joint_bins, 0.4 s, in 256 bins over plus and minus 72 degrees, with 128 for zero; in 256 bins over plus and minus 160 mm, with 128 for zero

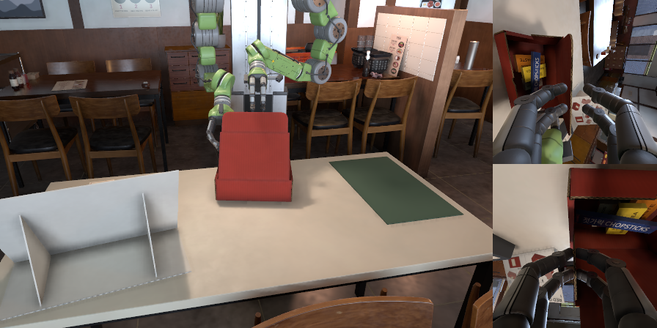R joints -19 -32 22 113 146 71 89, 468 -121 150, 71 2 -71, -4 100 -2, 0, tips 19 -7 144, 18 6 144, -18 7 144, -18 -7 144. L joints -58 -42 49 108 104 98 21, 413 4 281, 83 2 -55, 55 0 83, 23, tips 18 20 147, 18 -20 146, -18 -19 147, -18 20 146. Torso joints 825. Base. Camera 1573 19 622, -90 -4 -44, -4 100 -1

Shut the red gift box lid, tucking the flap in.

128 128 128 128 128 128 128 0 128 132 126 128 123 124 128 123 124 128 132 124 133 134 116 122 131 107 144 22 128 121 127 128 133 126 128 134 127 128 121 127 128 128 128 128
